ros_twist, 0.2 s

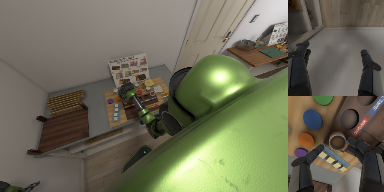R 557 -269 95, -1 0 -100, -98 -21 1, 61, tips 0 -39 145, 12 38 147, -12 38 147. L 407 530 84, 11 8 -99, -86 50 -6, 126, tips 0 75 145, 12 -74 147, -12 -74 147. Base. Head -45 55. Camera 84 -50 871, 40 -40 -82, -70 -71 0

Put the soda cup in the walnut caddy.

right_twist: {linear: {x: 0.198, y: -0.013, z: 0.044}, angular: {x: 0.00, y: -0.01, z: -0.10}}
right_gripper: {position: 0.062}
right_thumb: {thumb_x: 0.000, thumb_y: 0.000, thumb_z: 0.000}
right_index: {index_x: 0.000, index_y: 0.000, index_z: 0.000}
right_middle: {middle_x: 0.000, middle_y: 0.000, middle_z: 0.000}
left_twist: {linear: {x: 0.000, y: 0.000, z: 0.000}, angular: {x: 0.00, y: 0.00, z: 0.00}}
left_gripper: {position: 0.126}
left_thumb: {thumb_x: 0.000, thumb_y: 0.000, thumb_z: 0.000}
left_index: {index_x: 0.000, index_y: 0.000, index_z: 0.000}
left_middle: {middle_x: 0.000, middle_y: 0.000, middle_z: 0.000}
cmd_vel: {linear: {x: 0.000, y: 0.000}, angular: {z: 0.00}}
head: {pan: 0.00, tilt: 0.00}
